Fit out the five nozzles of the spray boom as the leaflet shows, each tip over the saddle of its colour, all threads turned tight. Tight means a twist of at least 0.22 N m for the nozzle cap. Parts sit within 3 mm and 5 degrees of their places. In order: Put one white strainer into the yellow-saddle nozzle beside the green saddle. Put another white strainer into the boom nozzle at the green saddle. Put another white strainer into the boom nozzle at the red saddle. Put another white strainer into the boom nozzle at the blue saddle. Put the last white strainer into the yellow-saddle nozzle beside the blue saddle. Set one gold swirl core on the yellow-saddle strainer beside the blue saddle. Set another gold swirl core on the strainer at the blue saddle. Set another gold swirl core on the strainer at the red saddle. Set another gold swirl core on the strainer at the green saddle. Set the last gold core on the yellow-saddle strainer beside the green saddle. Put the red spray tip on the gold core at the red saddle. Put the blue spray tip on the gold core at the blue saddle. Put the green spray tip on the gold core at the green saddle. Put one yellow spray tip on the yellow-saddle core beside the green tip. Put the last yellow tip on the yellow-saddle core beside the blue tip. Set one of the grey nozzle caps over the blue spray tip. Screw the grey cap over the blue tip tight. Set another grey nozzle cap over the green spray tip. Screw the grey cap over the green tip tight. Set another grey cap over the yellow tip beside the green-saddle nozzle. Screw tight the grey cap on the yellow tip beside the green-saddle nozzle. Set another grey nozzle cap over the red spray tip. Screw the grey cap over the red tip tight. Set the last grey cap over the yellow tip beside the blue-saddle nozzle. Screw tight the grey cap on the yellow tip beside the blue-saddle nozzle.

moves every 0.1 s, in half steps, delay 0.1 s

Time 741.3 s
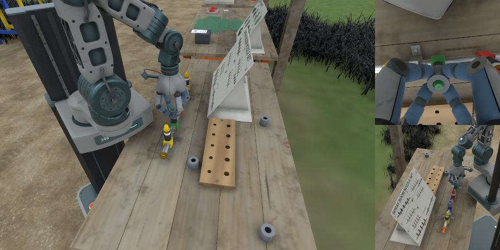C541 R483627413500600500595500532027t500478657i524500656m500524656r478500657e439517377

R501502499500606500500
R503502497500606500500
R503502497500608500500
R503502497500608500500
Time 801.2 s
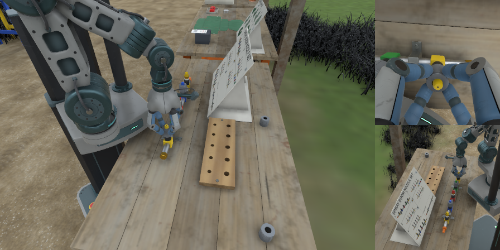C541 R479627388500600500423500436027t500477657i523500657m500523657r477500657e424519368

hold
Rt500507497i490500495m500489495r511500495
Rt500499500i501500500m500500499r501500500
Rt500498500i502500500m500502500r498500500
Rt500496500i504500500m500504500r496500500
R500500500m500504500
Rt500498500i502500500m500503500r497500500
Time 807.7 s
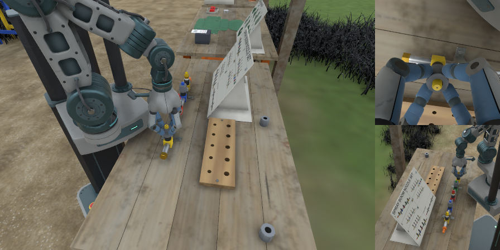C541 R479627388500600500583500556027t500477657i523500657m500523657r477500658e424519368

R499500499500616500500e497498508
R499500499500618500500e497498508
R500500500500618500500e495500510
R499500499500616500500e494502511
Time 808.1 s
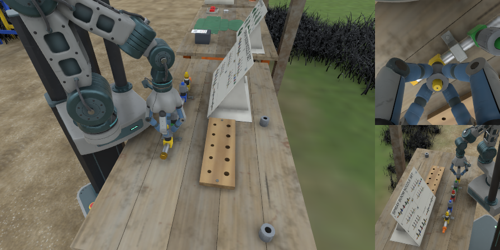C541 R479627389500600500597500476027t500477657i523500657m500523657r477500658e424519368

R499500499500616500500e506492497
R499500499500616500500e503494500
R499500499500616500500e501496499
R500500500500616500500e496502501
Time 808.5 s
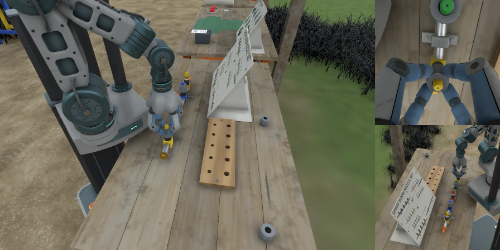C541 R479627388500600500557500418027t500477657i523500657m500523657r477500657e425518368

R499498499499616499500e499500499
R500500500500610500500e497500500
R499500499500572500500e499500499
Re499500501
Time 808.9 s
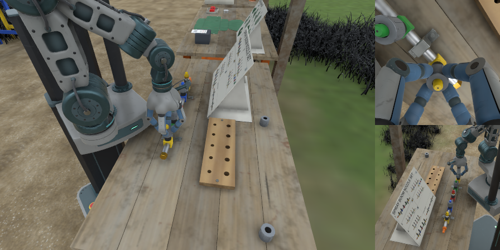C541 R479627388500600500480500402027t500477657i523500657m500523657r477500658e425519368

Re499498499
R500500500500502500500e497500500
Re480516519
Ri480499490e481514518
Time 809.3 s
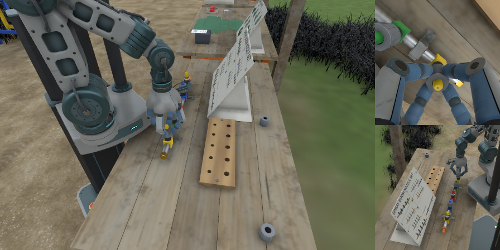C541 R479627389500600500478500402027t500477657i523500657m500523657r477500658e425519368

Re481514518
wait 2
Rt500507497i490500495m500489495r511500495
Rt500499500i501500500m500499500r501500500
Rt500498500i502500500m500502500r498500500
Rt500496500i504500500m500504500r496500500
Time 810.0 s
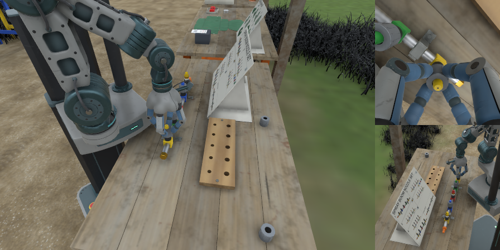C541 R479627388500600500478500402030t500476657i525500657m500524658r476500658e425519368

R500500500t500493500i507500500m500507500r492500500
Ri507500500m500507500
Ri504500500m500504500r496500500
Rt500499500
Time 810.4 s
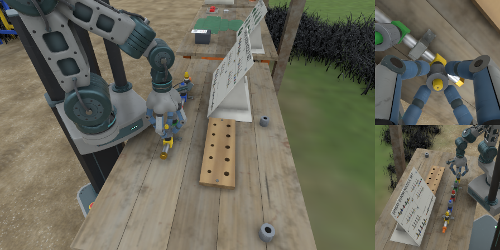C541 R479627388500600500477500403043t500469658i531500657m500531658r469500658e425519368

R500490500
R500474500
R503454494500492500500
R510436485500480500500
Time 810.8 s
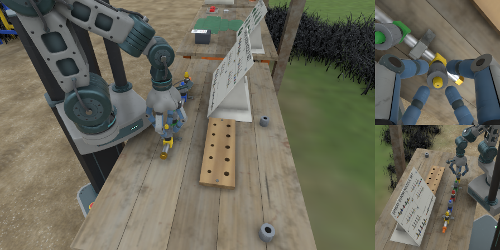C541 R479625388500600500477500403044t500468658i532500657m500531658r469500658e423519367

R528442465500462500500
R550470442500446500500
R564498425499434501500
R570512420499432501500
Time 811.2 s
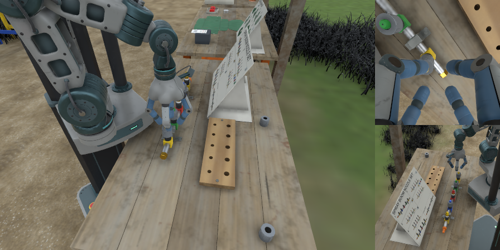C541 R486615380500600501508501400044t500468658i532500657m500531658r469500658e423519368

R569516419500432500500e571504491
R569516419499430499500
R567516417499430499500
R572516419499432499500
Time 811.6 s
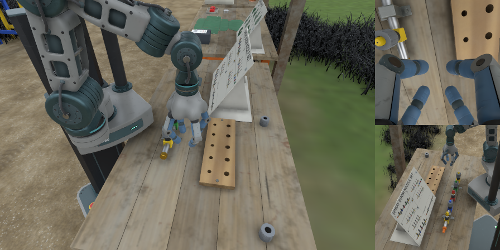C541 R500617363499600500555501416044t500468658i532500657m500531658r469500658e438520366

R572518419499432499500
R569516419500430497500
R569516419500430497500
R570516420499432499500
